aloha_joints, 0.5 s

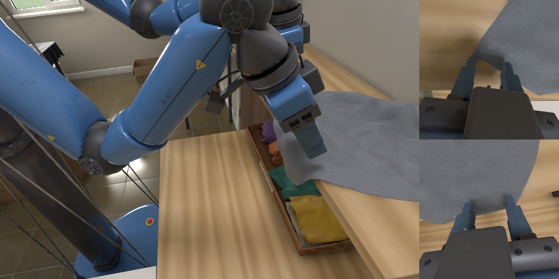R joints 17 24 115 7 -110 -10, 591 -344 427, 50 -3 -86, -5 -100 0, 48. L joints -32 55 58 -5 -103 21, 653 -124 415, 20 -2 -98, -16 -99 -1, 40. Torso joints 836. Base. Camera 420 -599 668, 6 76 -65, 99 -14 -8
[-0.563, 0.963, 1.011, -0.091, -1.793, 0.369, 0.43, 0.293, 0.421, 2.009, 0.124, -1.912, -0.168, 0.51, 0.836, 0.000, 0.000, 0.000]

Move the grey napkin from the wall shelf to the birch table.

[-0.552, 1.076, 0.764, -0.020, -1.741, 0.115, 0.43, 0.230, 0.455, 1.929, 0.032, -1.911, -0.049, 0.64, 0.836, 0.000, 0.000, 0.000]
